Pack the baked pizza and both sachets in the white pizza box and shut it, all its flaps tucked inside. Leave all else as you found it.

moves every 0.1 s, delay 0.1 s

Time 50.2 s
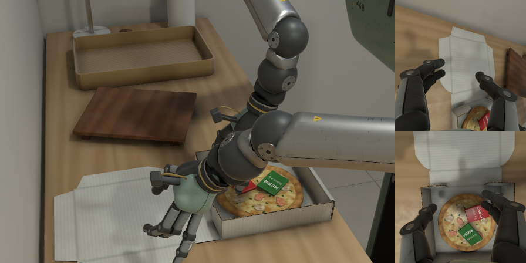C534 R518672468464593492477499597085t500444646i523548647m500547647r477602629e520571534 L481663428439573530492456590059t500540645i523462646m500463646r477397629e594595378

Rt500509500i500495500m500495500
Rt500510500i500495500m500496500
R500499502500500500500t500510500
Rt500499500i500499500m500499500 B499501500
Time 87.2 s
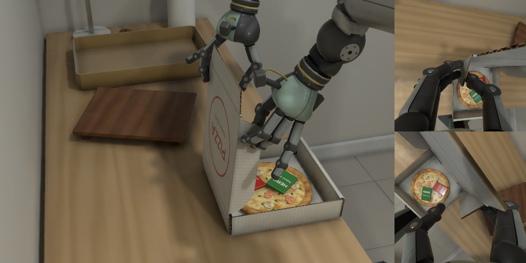C534 R516635501477595477409488539059t500461645i523538647m500538647r477601631e547552589 L526637446445584502484487598000t500511645i523497645m500495647r477423646e590560379

R506498500499500498500t500491500i500507500m500509500 L501498499495516498500t500501500i500500499m500499500
R507498500498499497500t500489500i500512500m500511500 L500497499495521497500i500500499
R507497500498499497500t500488500i500515499m500512500 L499496499495524496500t500501500i500500499m500499500
R506497501498500496500t500487500i500517499m500512500 L497493498494527495500i500500499m500499500
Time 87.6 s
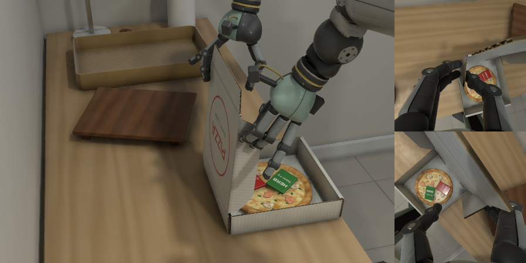C534 R518635501481595475408491539077t500452645i523547647m500547647r477601631e547552590 L526636446450586509509494599002t500513645i523494646m500493647r477423646e593561376

R505497501498499496500t500490500i500510500m500509500 L497492498494530493500t500503500i500499499m500497500
R504497500498498496500i500504500 L499492500495530492500t500507500i500493499m500491500r500491495
R503496500497498495500 L501493502496529491500t500511499i500488499m500488500r500486492
R503496500497498494500 L504494505498525490500t500515499i500484499m500486500r500483490e491491510
